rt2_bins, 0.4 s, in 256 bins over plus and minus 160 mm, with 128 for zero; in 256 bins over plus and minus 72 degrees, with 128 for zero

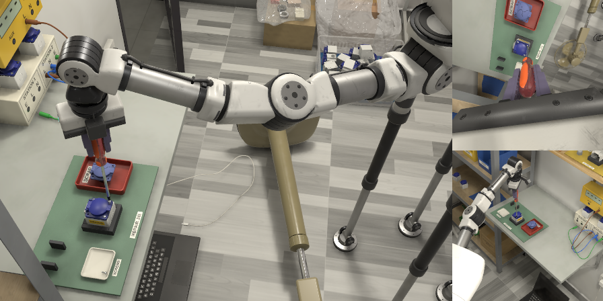R 937 -12 263, 6 -2 -100, -99 -10 -6, 22. Base. Camera 883 662 1066, -18 -59 -79, -96 29 0

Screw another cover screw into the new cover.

0 128 129 125 128 128 128 254 128 128 128
